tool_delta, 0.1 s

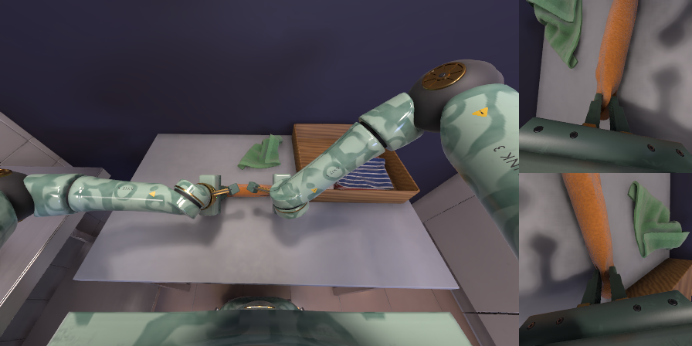R 60 504 315, -3 81 59, 0 -59 81, 15. L -124 505 312, 17 79 58, 0 59 -81, 15. Base. Head 0 52. Camera 1337, 0 79 62, 100 0 0

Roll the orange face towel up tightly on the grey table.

R499494498501500500498 L500505498499500500498 B500500500 E501500
